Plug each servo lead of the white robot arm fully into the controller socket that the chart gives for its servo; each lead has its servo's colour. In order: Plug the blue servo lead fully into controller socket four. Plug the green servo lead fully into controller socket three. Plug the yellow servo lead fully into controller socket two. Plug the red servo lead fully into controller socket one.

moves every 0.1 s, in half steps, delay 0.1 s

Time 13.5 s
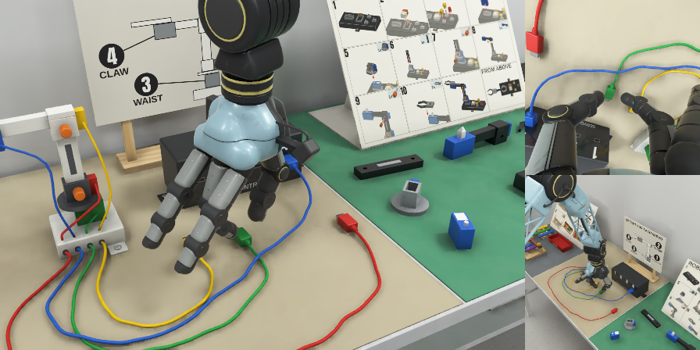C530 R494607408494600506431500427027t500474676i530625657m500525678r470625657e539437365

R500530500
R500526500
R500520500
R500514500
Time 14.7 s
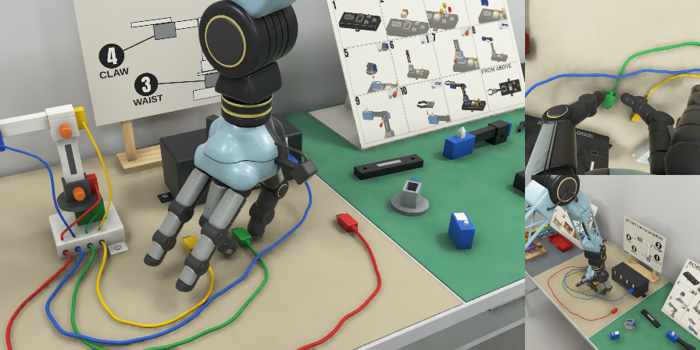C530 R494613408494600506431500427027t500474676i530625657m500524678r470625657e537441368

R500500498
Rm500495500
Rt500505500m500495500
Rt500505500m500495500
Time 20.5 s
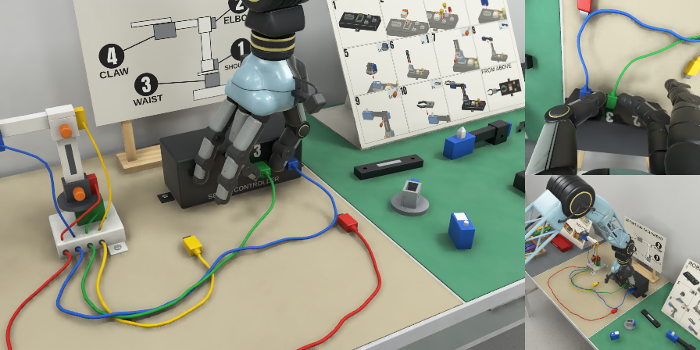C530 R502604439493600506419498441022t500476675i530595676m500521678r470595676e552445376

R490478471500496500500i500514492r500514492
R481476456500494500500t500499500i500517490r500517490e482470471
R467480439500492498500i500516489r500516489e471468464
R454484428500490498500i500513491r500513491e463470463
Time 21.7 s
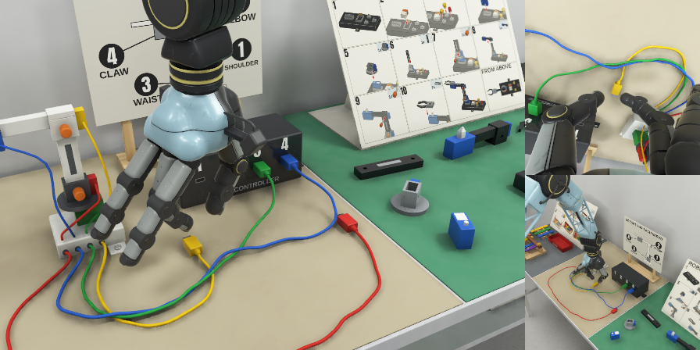C530 R478604404494600506430500429026t500474675i530624657m500524678r470625657e530438361

R496514496
hold
hold
hold
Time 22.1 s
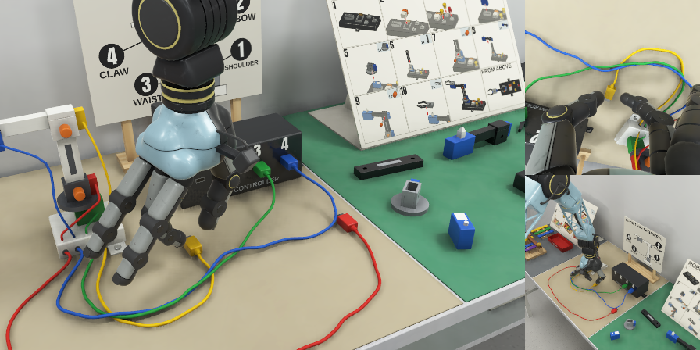C530 R477607403494600506430500428026t500474675i530624657m500524678r470625657e529439361

R498512500
R498526500
R498530500500498500500
R500526500
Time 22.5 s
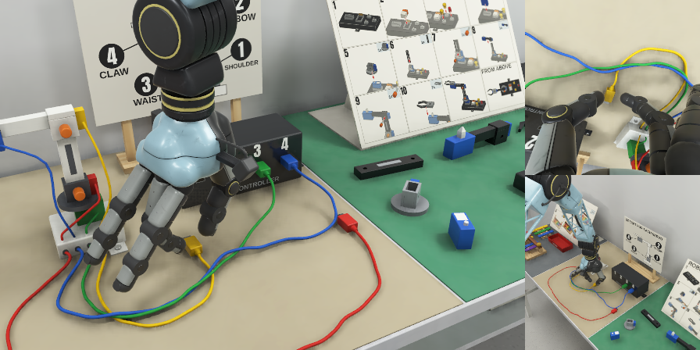C530 R477611403494600506431500428026t500474675i530624657m500524678r470625657e528442363

R500520500
R500514500
hold
Rt500499501
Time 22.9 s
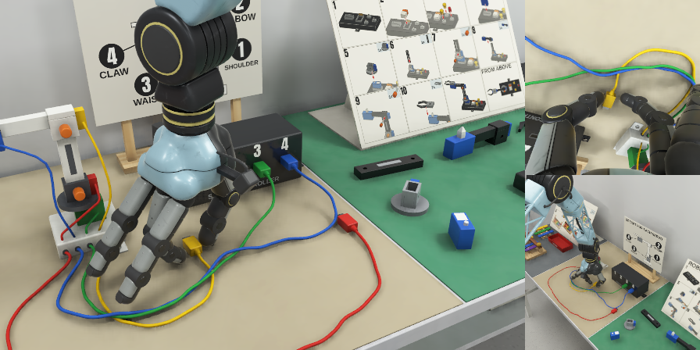C530 R477613403493600506431500427026t500474675i530624657m500524678r470625657e527444364

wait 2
Rt500502500m500497500
R500500498t500504500m500496500
Rm500496500
R500502498t500504500m500496500
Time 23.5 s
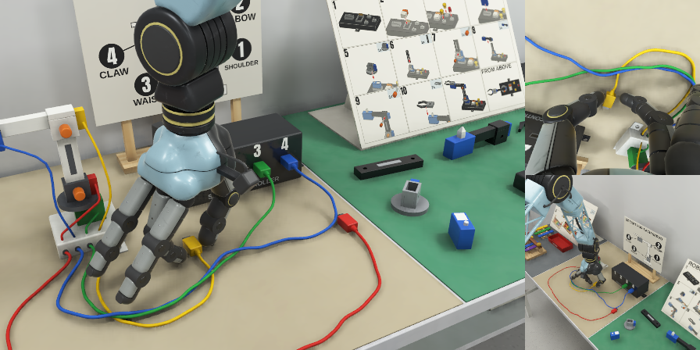C530 R477613403494600506431500427022t500476676i530624657m500521678r470625657e526444363

Rt500504500m500496500
Rt500504500m500496500
Rt500505500m500496500
Rt500504499m500495498
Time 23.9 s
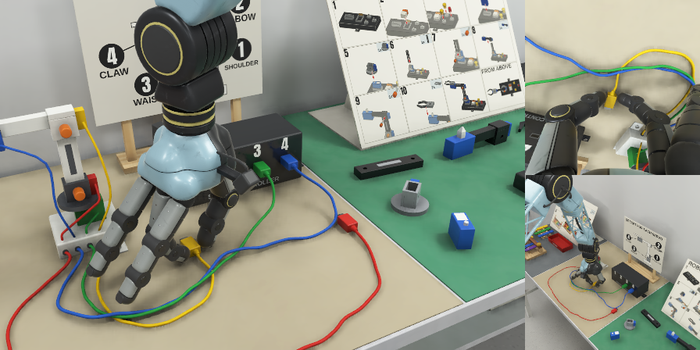C530 R477613403494600506431500427017t500477676i530624657m500518678r470625657e526444363

Rt500512495i500496503m500482492r500496503
Rt500520491i500493506m500471485r500493506
R500494498t500522490i500493506m500469484r500493506
R502484500500502500500t500522490i500492506m500469484r500492506
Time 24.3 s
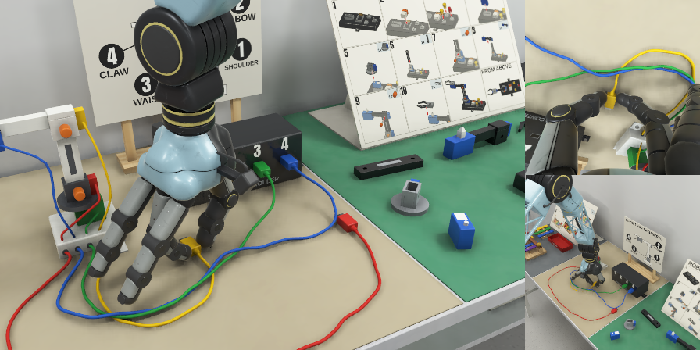C530 R477613403494600506431500427012t500479675i530620661m500515677r470620661e526443363

R509466509500506500500i500492506r500492506
R519454518500508500500t500521491i500492506r500492506
R537452537500510500500i500492505r500492505
R552458554498510500500i500492505r500492505
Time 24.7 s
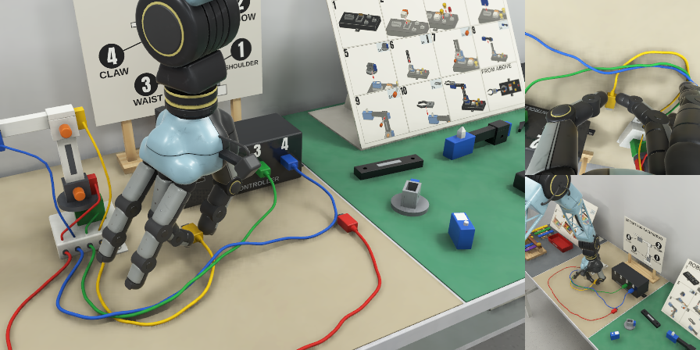C530 R480606406494600507428500430012t500480675i530611668m500515677r470611668e532438362

R557474571498512500500r500492505
R554492577500512500500i500493504r500492504
R538506571500512500500
R523512560500510500500
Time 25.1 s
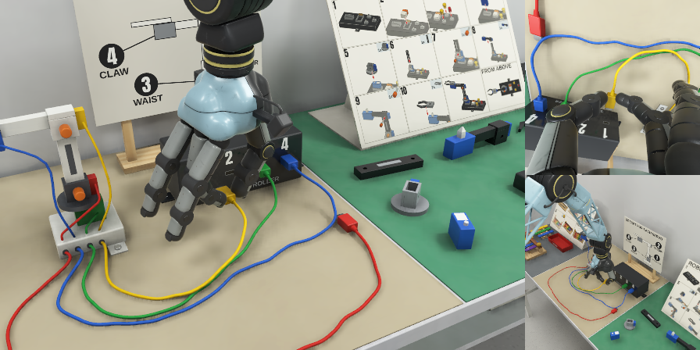C530 R491602420495600507422500437012t500480675i530603673m500515677r470601674e542439368

R508512547500506500500i500497501r500495502
R498510530
R497506514502502500500i500497501
Ri500496501r500498501
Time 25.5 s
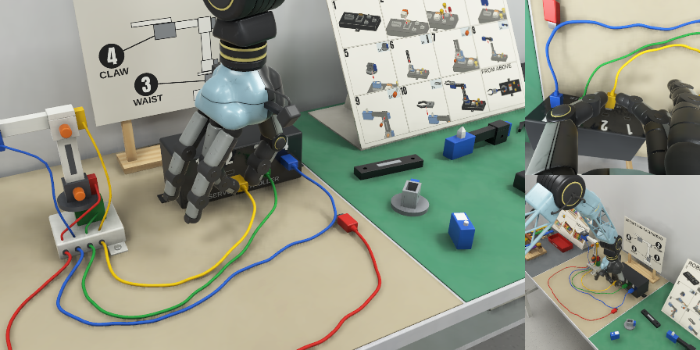C530 R493604429495600506420500440012t500480675i530598675m500515677r470596676e543443371

hold
hold
R496500506500506498500
R493498511500510496500
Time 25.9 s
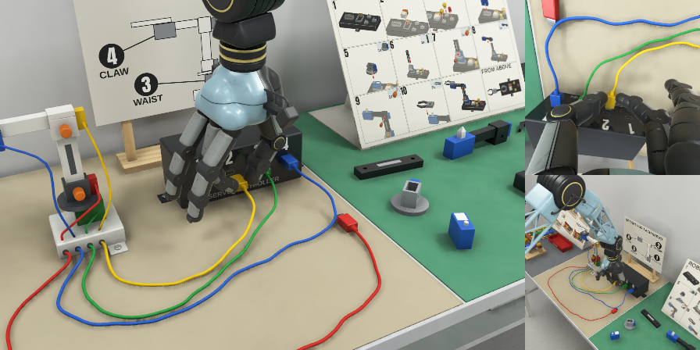C530 R493604429495600507419500441012t500480675i530594676m500515677r470595676e542443371

R491500513500508498500
R493500511
R499500510500494500500
R497500512502490500500
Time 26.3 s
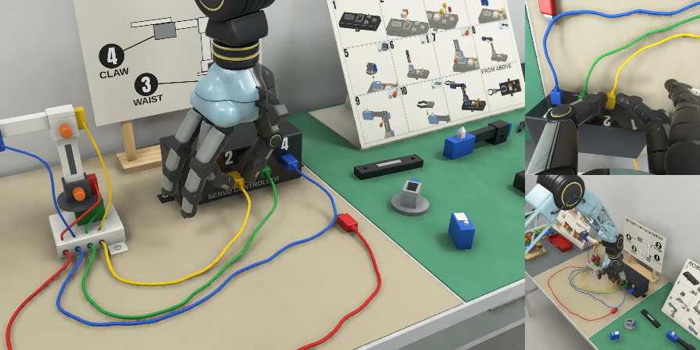C530 R491604432496600508417501444012t500480675i530594676m500515677r470594676e540444371

R495500512502492500500
R493500513
R493500515
R491500517
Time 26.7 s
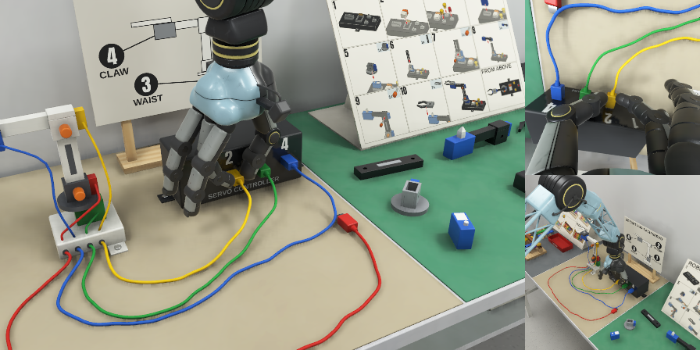C530 R491604433496600508420502441012t500480675i530594676m500515677r470594676e541446372

hold
hold
hold
R498498504t500511496m500484494
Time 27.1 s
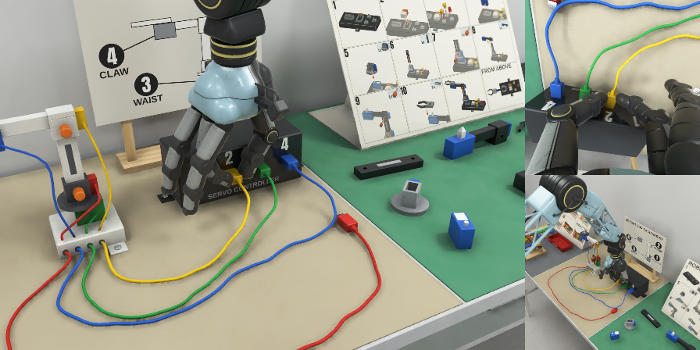C530 R490604434497600507419502441012t500480675i530594676m500515677r470594676e541446373

R500498498t500499500m500499500
Rm500501500
R500500500t500499500
Rm500500499
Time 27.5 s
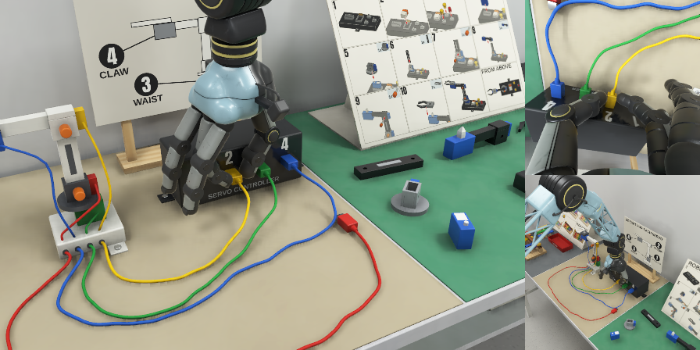C530 R491604434496600508420502441017t500478675i530594676m500518677r470594676e541445372

Rt500499500i500502499m500501500r500502499
R502500500t500496500m500503500
Rt500495500m500503500
R504492496t500497500m500503500
R511484489498498500500t500499500i500504498r500504498
R526478480i500513494m500502500r500514493
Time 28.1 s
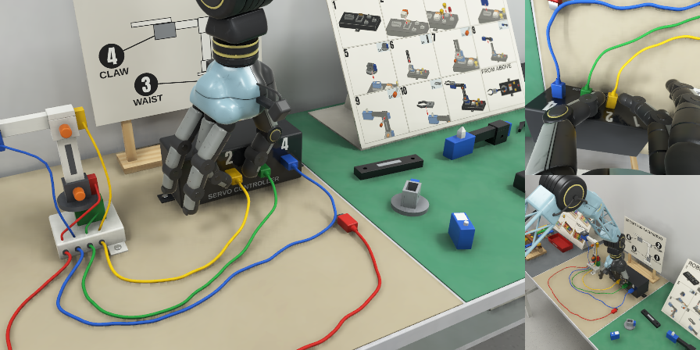C530 R491603433496600508420502440024t500474675i530596675m500521677r470596675e542444372

R542478475500498500500i500516491r500520488
R561480469500496500500i500519488m500502500r500519488
R577484460500494500500t500499500i500515489r500515489
R587494461498494502500i500512491m500501501r500510492
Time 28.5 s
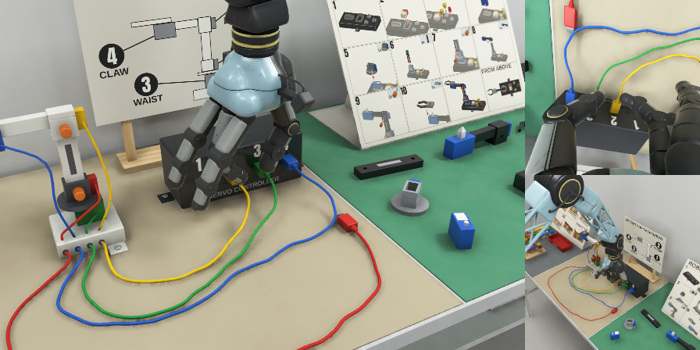C530 R501599427496600508421502438025t500474675i530614665m500523677r470616664e550436368

R589502463498496502500i500507494r500506495
R589512465498496500500i500504497
R583516464500494500500i500503498r500502498
R573522470
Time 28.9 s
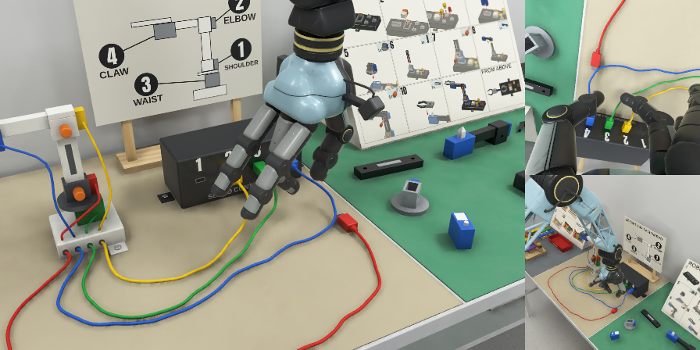C530 R520600420495600507424501435027t500474675i530624657m500524678r470624658e561431367

R558526479498496500500
R535528487
R519524493
R506514496
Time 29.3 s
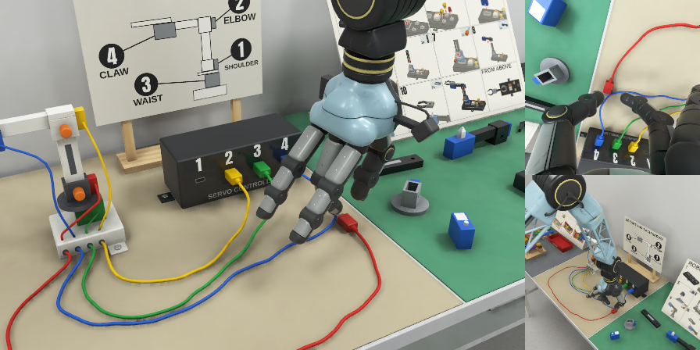C530 R531605415494600507425500433027t500474675i530625657m500524678r470624657e565432370

hold
hold
hold
R502514500500498500500
R502526500
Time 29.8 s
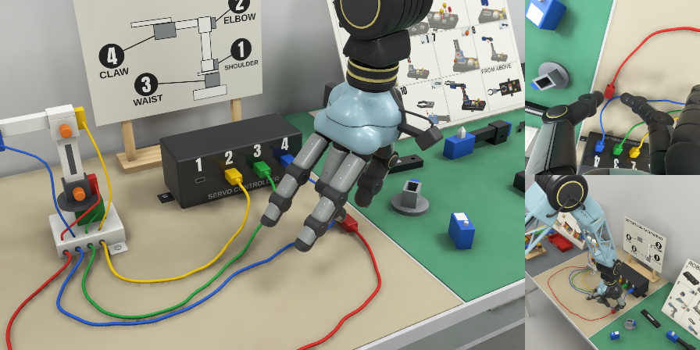C530 R531606415494600506425500433027t500474675i530625657m500524678r470625657e564434370

R502532500500498500500
R500526500
R500520500500498500500
R500512500
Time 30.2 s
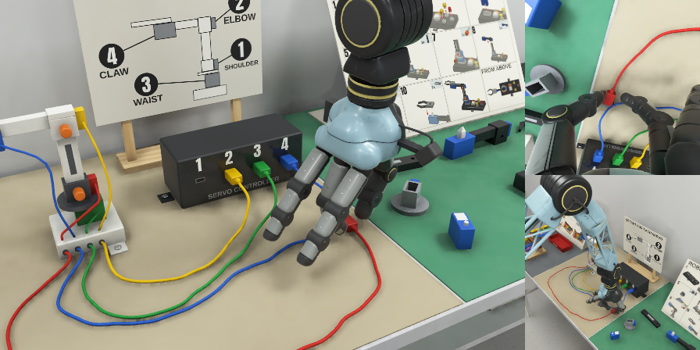C530 R531613415494600506426500432027t500474675i530625657m500524678r470625657e563438374

R500508500
hold
Rt500500501
hold
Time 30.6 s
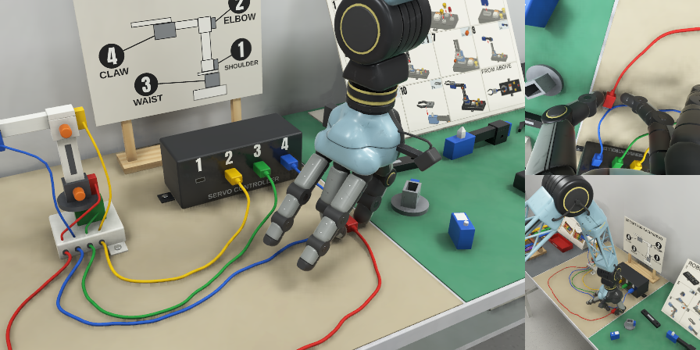C530 R531613415494600506427500432027t500474675i530625657m500524678r470625657e562438374

Rm500498500
R498502498t500504500m500495500
R498500498t500505500m500494500
Rm500494500
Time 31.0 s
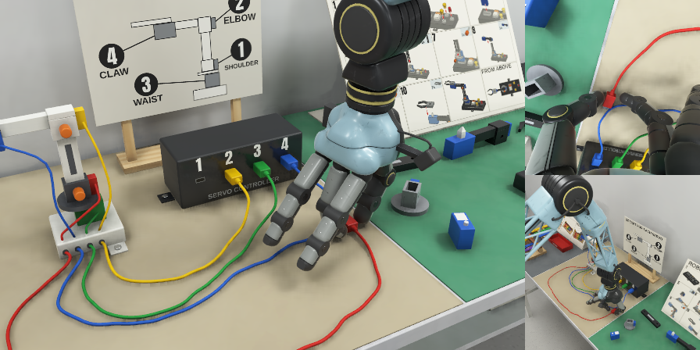C530 R531613415495600506427500432022t500475676i530625657m500520678r470625657e562438373

R500502498t500505500m500494500
Rt500505500m500494500
Rt500505498i500499501m500493497r500499501
Rt500513495i500496503m500480491r500495505
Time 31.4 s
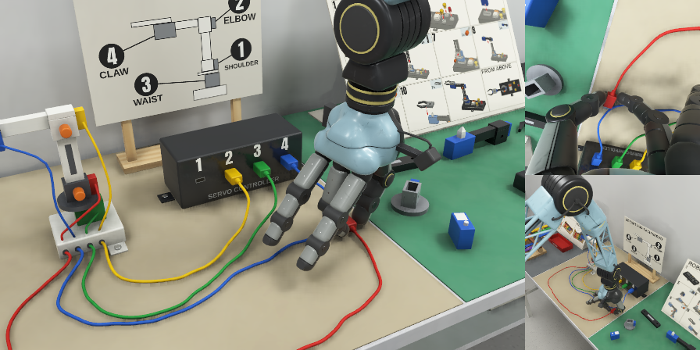C530 R531613415494600506427500432016t500477677i530625657m500517679r470624657e562438373

R500504500t500521490i500492507m500469483r500493506
Rt500523490i500492507m500468483r500493506
R500502498t500523490i500492506r500492506
R503498492i500492506r500492506
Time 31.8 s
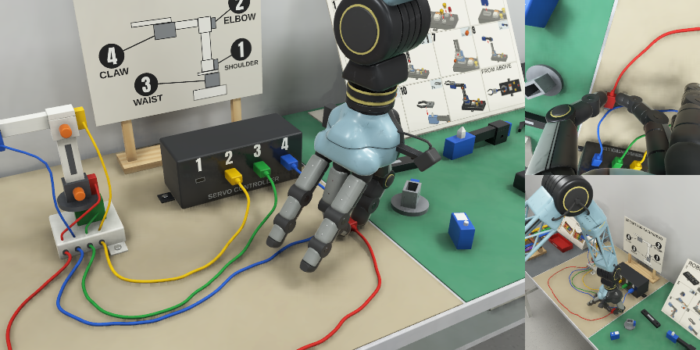C530 R531613415494600506427500432012t500479675i530616664m500515677r470617663e562438374

R507496485i500492505r500492506
R512496477i500492505r500492505
R514494471i500492505r500492505
R510484479i500492505r500493504
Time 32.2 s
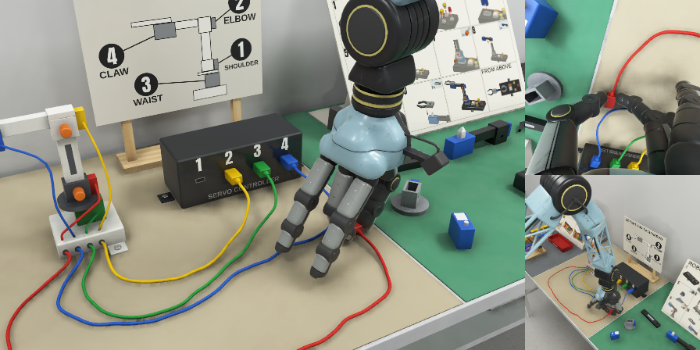C530 R533613410494600506427500432012t500480675i530607670m500515677r470607670e562436372

R499472488i500493504r500492504
R478460494500502500500
R458454497500504500500i500497501r500494503
R432460501500504500500i500497501r500494503e462478471
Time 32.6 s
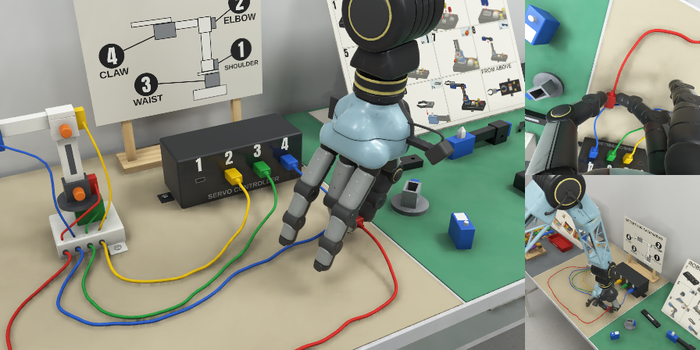C530 R530605409494600507426500433012t500480675i530600674m500515677r470599674e562430367

R413470505500506500500
R403482510i500496502
R403490514500504500500
R404498518500506500500
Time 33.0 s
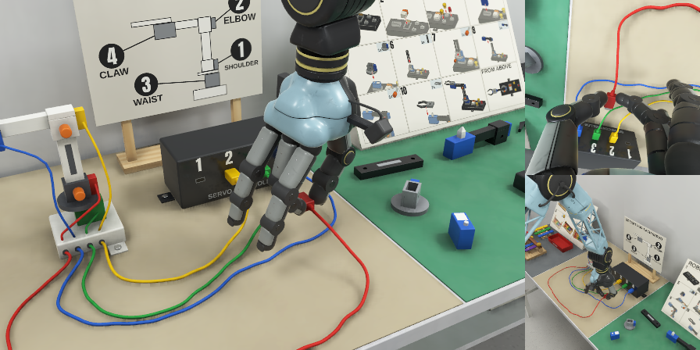C530 R510600411494600507424500435012t500480675i530596676m500515677r470595676e550430363

R404502522500506500500
R405506529500504500500
R411510535500504500500
R427514538500504500500
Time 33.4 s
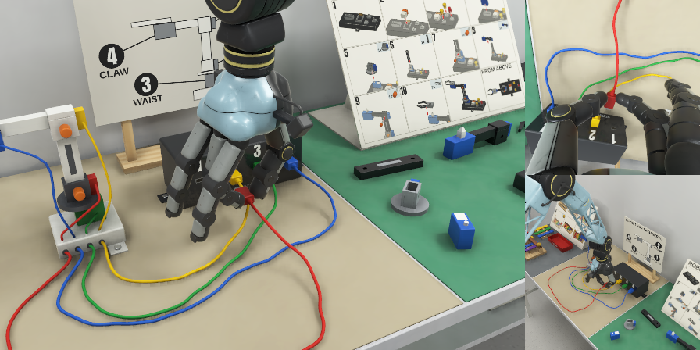C530 R490602417495600507421500438012t500480675i530595676m500515677r470595676e539437365

R445512536502504502500
R466510529502502502500
R482506523
R493504513
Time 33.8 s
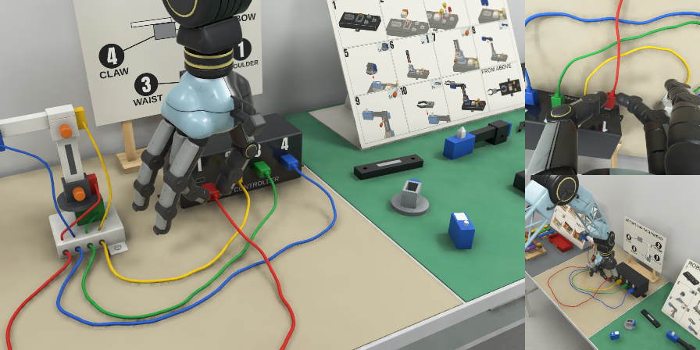C530 R482604423495600507420500440012t500480675i530595676m500515677r470595676e534443368

hold
hold
hold
R498500506500500502500
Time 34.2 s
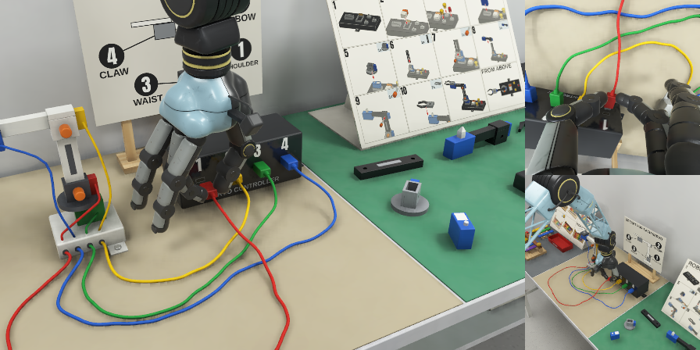C530 R482604424495600507420500440012t500480675i530595676m500515677r470595676e534443368

R495498512
R495500514500498502500
R495500510
R495500510
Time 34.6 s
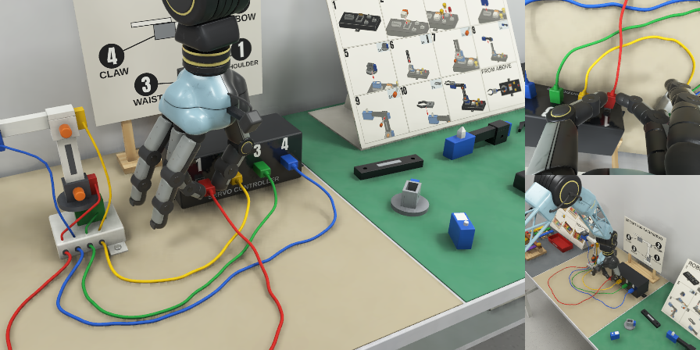C530 R481604426493600507421499439012t500480675i530595677m500515677r470595676e536445369

R495500512
R495500512
R493498511
R493498515500500500500
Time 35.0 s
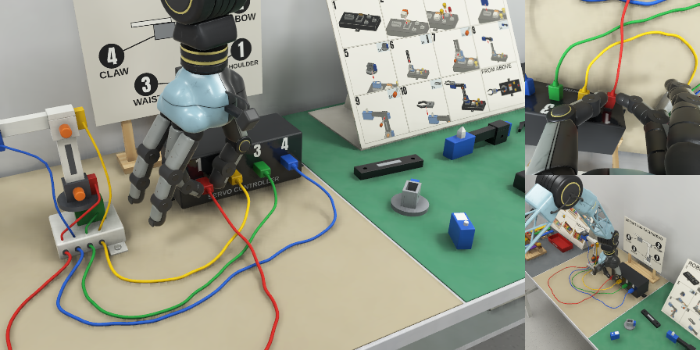C530 R480604428494600506421499439012t500480675i530595677m500515677r470595676e536446370

R493500517
hold
R495500510
hold
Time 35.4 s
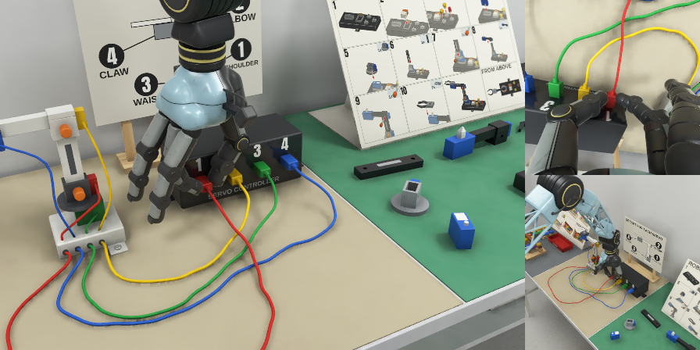C530 R479604429494600506421499439012t500480675i530595677m500515677r470595676e535447371

hold
R498500504t500511496m500483493
R500500500t500499500m500499500
R500500500m500501500
R500500500t500499500
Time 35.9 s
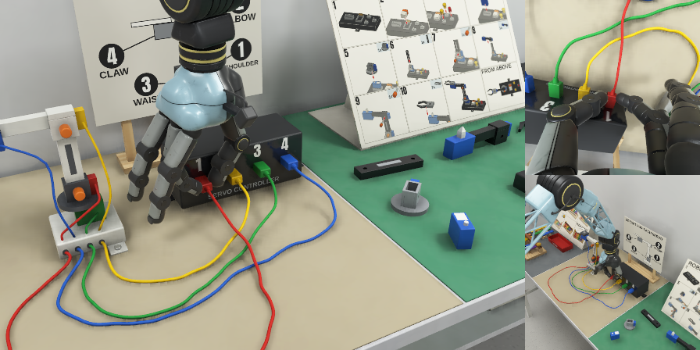C530 R479604429494600506421499439014t500479675i530595677m500517678r470595676e535446371

hold
R502500502t500499500m500500499
Rt500496500m500504500
R502500500t500495500
R504490496500502500500t500497500m500503500
R507478491502504500500t500499500i500511494m500503500r500511494
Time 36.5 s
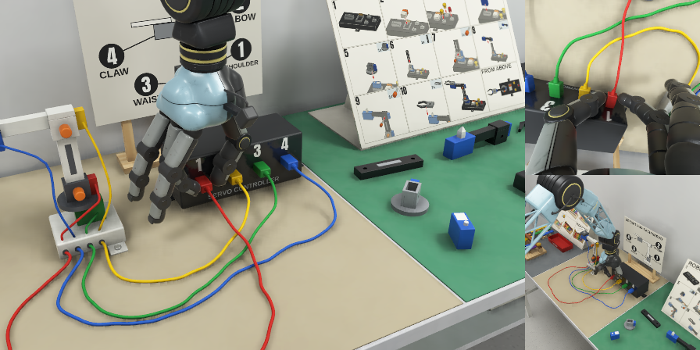C530 R480604429494600507421499439023t500475675i530595677m500521678r470595676e536446370

R513460487504506500500i500517491r500517491
R519446483504510502500i500517490m500502500r500523485
R531426490504514502500i500516489r500516489
R544414499504516502500i500512491r500513490
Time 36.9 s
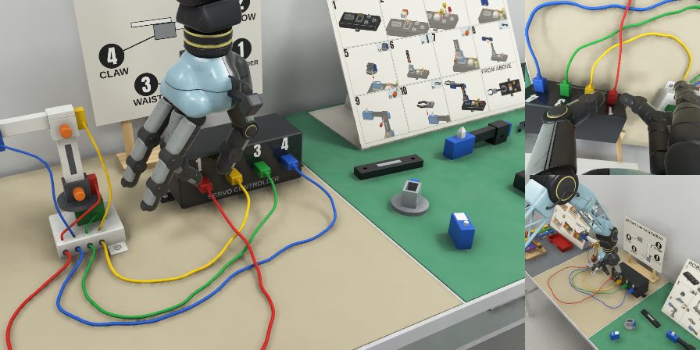C530 R483595426493599510417499444026t500474675i530611668m500523678r470613666e539435363

R551416516506514502500i500511491r500508493
R556430527506514502500i500507494r500506495
R548448530504512500500t500500501
R538464527502510500500
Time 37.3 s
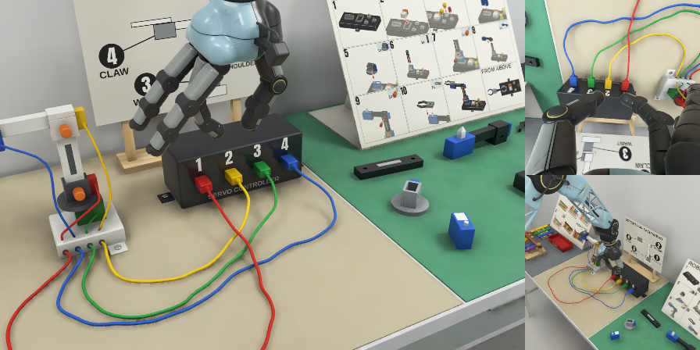C530 R494578430492599515412500453026t500474675i530623658m500524678r470624658e548424357

R519480518i500501499
hold
hold
hold
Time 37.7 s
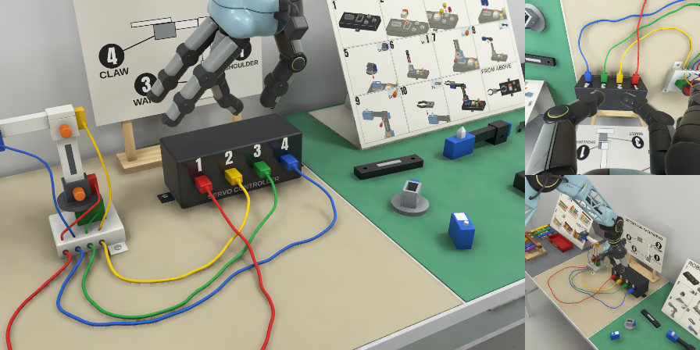C530 R497575433492598516410500456026t500474676i530624657m500524678r470625657e550423356

hold
hold
hold
hold
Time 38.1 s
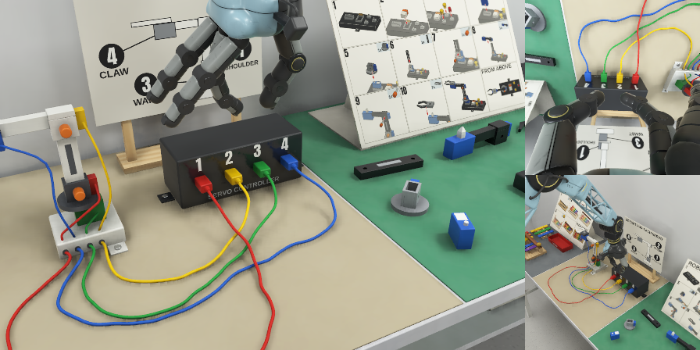C530 R497575433492598516410500456026t500474676i530624657m500524678r470625657e550423356

hold
hold
hold
hold
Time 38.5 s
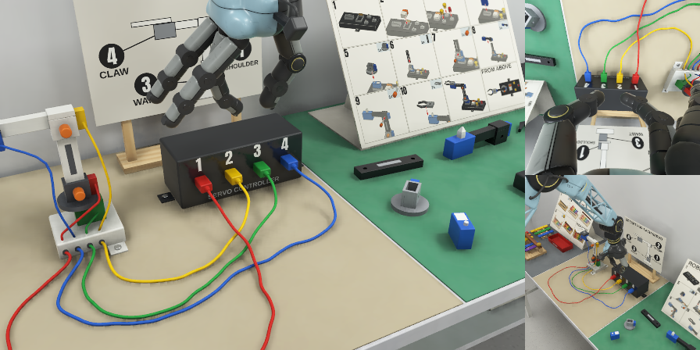C530 R497575433492598516410500456026t500474676i530624657m500524678r470625657e550423356

done
